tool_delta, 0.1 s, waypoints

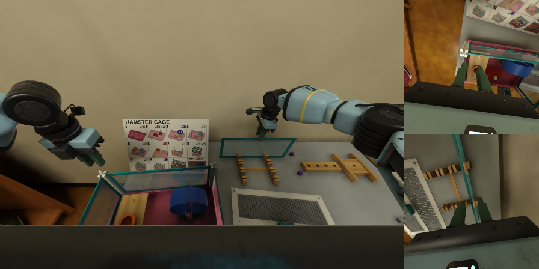R 292 489 480, -1 100 -2, 0 2 100, 28. L -328 353 233, 0 100 0, 100 0 0, 24. Base. Head 0 45. Camera 1437, 0 71 71, 100 0 0

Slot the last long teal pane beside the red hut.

R499500523500500501500 L501499501500500499500 B500500500 E499500
